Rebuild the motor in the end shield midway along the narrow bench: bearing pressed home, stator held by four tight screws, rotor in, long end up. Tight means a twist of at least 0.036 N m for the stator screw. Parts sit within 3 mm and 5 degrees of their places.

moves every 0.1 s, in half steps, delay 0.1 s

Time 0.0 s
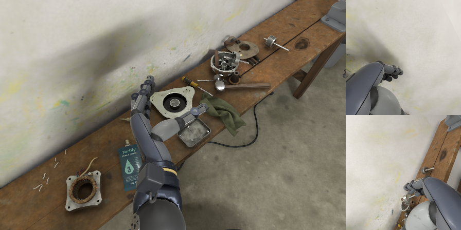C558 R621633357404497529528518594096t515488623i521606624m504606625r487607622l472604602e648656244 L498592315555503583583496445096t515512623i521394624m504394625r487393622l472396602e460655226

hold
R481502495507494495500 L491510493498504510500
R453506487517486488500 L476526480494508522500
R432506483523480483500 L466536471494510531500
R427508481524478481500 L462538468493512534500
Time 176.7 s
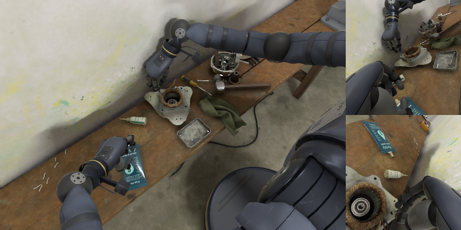C558 R480679392491599506425497434003t515537625i524555625m507555626r490541565l478539559e577635394 L464670318529593523485528405006t517468606i518438608m506456574r490460566l479461559e482613219

hold
hold
R500500500501500497500
R500500500500500496500
hold
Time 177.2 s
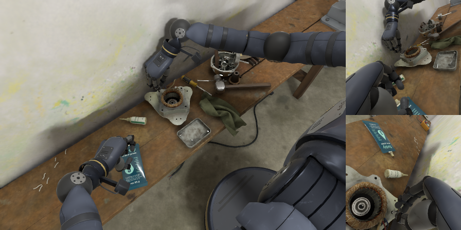C558 R480679392493600506425499434003t515537625i524555625m507555626r490541565l478539559e576635393 L464670318529593523485528405006t517468606i518438608m506456574r490460566l479461559e482613219

hold
R502506499
R502510499501500502500
R502514499
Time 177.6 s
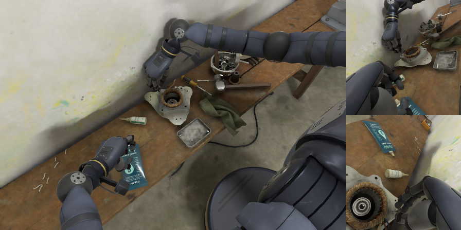C558 R480680392493600506425499434003t515537625i524555625m507554626r490541565l478539559e577635393 L464670318529593523485528405006t517468606i518438608m506456574r490460566l479461559e482613219

R500516500501500502500
R500520500
R500516500l501501499
R500508500
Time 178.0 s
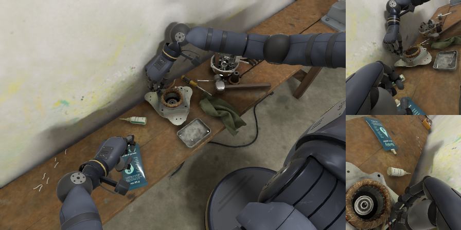C558 R480684392492599506425498434001t515538624i524555625m507554625r490541565l478539559e577637392 L464670318529593523485528405006t517468606i518438608m506456574r490460566l479461559e482613219

R500502500
hold
hold
R500496500
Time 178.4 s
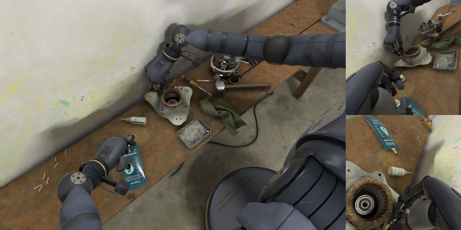C558 R480684392492599506425498434001t515538624i524555625m507554625r490541565l479540558e577637392 L464670318529593523485528405006t517468606i518438608m506456574r490460566l479461559e482613219

R500492500
R498488501
R498488501
R498488501
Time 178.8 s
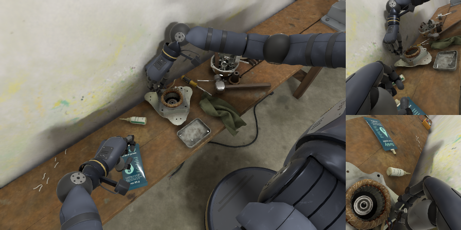C558 R480682392492599506425498434001t515538624i524555625m507554625r490541565l479540558e576636392 L464670318529593523485528405006t517468606i518438608m506456574r490460566l479461559e482613219

R500490500
R500494500
R500498500
hold
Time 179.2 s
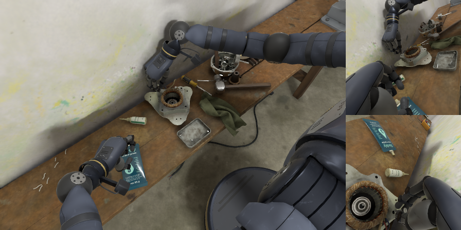C558 R479681392492599506425498434001t515538624i524554625m507554625r490541565l479540558e576635393 L464670318529593523485528405006t517468606i518438608m506456574r490460566l479461559e482613219

hold
R502502499504500505500
R503504497510500509500
R505508496513500510500
R503506497510500509500
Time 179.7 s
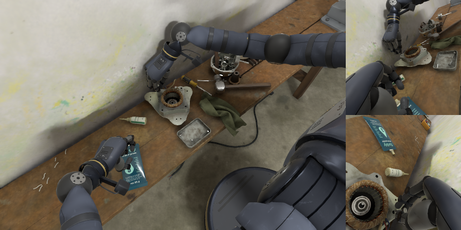C558 R479681392488599511425498434001t515538624i524554625m507554625r490541565l479540558e580638393 L464670318529593523485528405006t517468606i518438608m506456574r490460566l479461559e482613219

R501504497506500504500
R500500500503500501500
hold
hold
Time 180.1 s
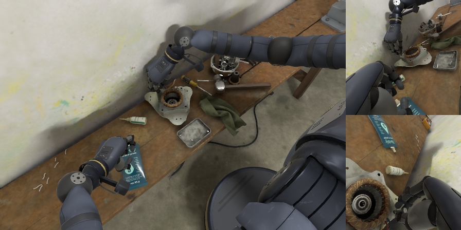C558 R480682392485598515425499434001t515538624i524554625m507554625r490541565l479540558e581639394 L464670318529593523485528405006t517468606i518438608m506456574r490460566l479461559e482613219

R503500501
hold
hold
R502502499
R502506499
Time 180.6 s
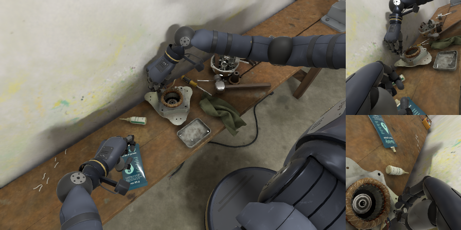C558 R480682392485598515425499434001t515538624i524554625m507554625r490541565l479540558e581640394 L464670318529593523485528405006t517468606i518438608m506456574r490460566l479461559e482613219

R500508500
R500508500
R500508500
hold
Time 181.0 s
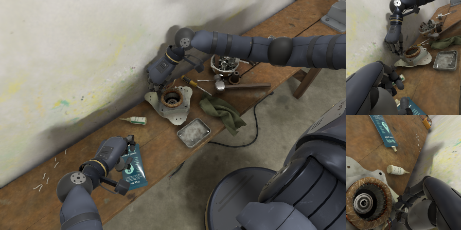C558 R480683392485598515425499434001t515538624i524554625m507554625r490541565l479540558e581640393 L464670318529593523485528405006t517468606i518438608m506456574r490460566l479461559e482613219

hold
hold
R500496500
R500492500
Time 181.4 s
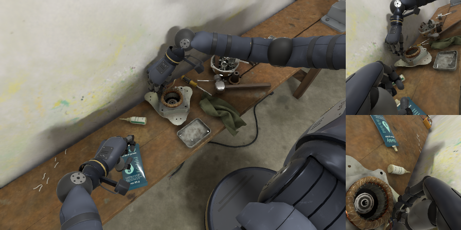C558 R480684392485598515425499434001t515538624i524554625m507554625r490541565l479540558e581640393 L464670318529593523485528405006t517468606i518438608m506456574r490460566l479461559e482613219

R498490501
R498490501e501490506
R500494500
hold
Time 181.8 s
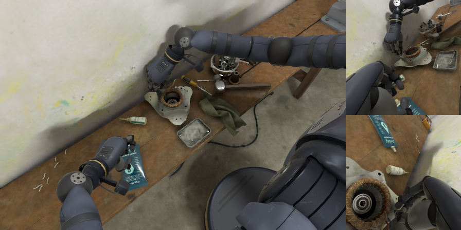C558 R480682392485598515425499434001t515538624i524554625m507554625r490541565l479540558e581639394 L464670318529593523485528405006t517468606i518438608m506456574r490460566l479461559e482613219

hold
R500498500
hold
hold
hold
R500498500
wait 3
R500502500
R500504500
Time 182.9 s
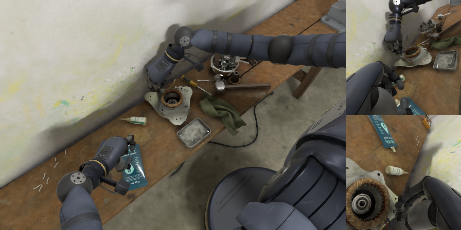C558 R480682392485598515425499434001t515538624i524554625m507554625r490541565l479540558e581639394 L464670318529593523485528405006t517468606i518438608m506456574r490460566l479461559e482613219

R500506500
R500506500
R501508502
R501506502
